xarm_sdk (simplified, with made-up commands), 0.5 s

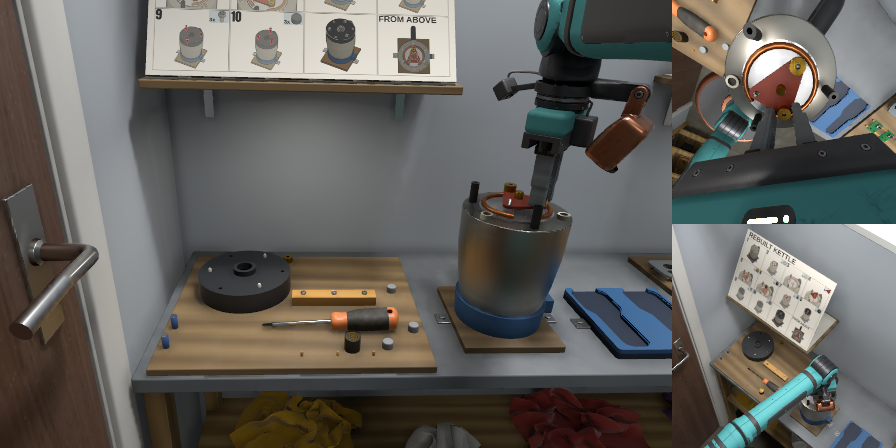R 457 58 224, 0 0 -100, 91 -41 0, 23. Base. Camera -226 185 451, 89 22 -41, 25 -97 3
arm.set_servo_cartesian([457.5, 58.2, 224.4, 180.0, 0.1, 65.5])
arm.set_gripper_position(180)
base.move(0.0, 0.0, 0.0)

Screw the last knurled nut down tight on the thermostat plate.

arm.set_servo_cartesian([455.3, 60.8, 240.9, 179.6, 0.1, 66.2])
